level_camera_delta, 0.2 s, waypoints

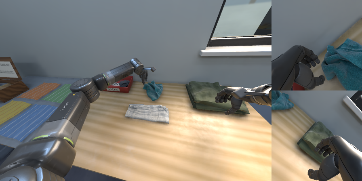R 384 349 289, 1 100 9, 13 -9 99, 52, tips 15 14 124, 21 80 125, 4 80 125, -12 80 122, -28 82 109. L 42 398 631, 3 99 10, -34 10 -93, 34, tips 15 -22 125, 21 -71 126, 4 -71 126, -13 -72 122, -28 -74 109. Base. Head 28 30. Camera 1281, -5 61 79, 100 8 0

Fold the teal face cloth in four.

R500500500500500500501t500500500i500500500m500500500r500500500l500500500 L503523501496497502499t500499500i500500500m500500500r500501500l500501500
